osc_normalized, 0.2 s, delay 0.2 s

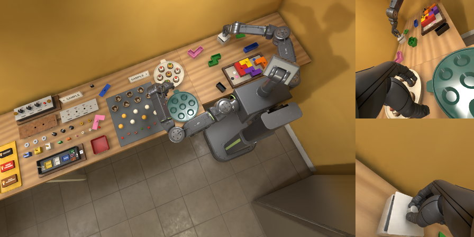R 679 -132 886, 3 -1 -100, 100 -9 3, 7, tips 12 29 105, 17 49 106, 3 49 105, -7 27 56, -16 28 53. L 354 450 973, 0 0 -100, -49 87 0, 53, tips 13 -7 105, 18 -73 106, 3 -73 105, -7 -28 56, -16 -28 52. Base. Camera -194 542 2175, 28 -6 -96, -37 -93 -5

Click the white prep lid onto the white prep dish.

[-0.005, -0.003, -0.006, 0.000, 0.000, 0.000, 1.00, 0.000, 0.000, 0.000, 0.000, 0.000, 0.000, 0.000, 0.000, 0.000, 0.000, 0.000, 0.000, 0.000, 0.000, 0.000, 0.000, 0.000, 0.000, 0.000, 0.000, 0.000, -0.33, 0.000, 0.000, 0.000, 0.000, 0.000, 0.000, 0.000, 0.000, 0.000, 0.000, 0.000, 0.000, 0.000, 0.000, 0.000, 0.000, 0.000, 0.000]
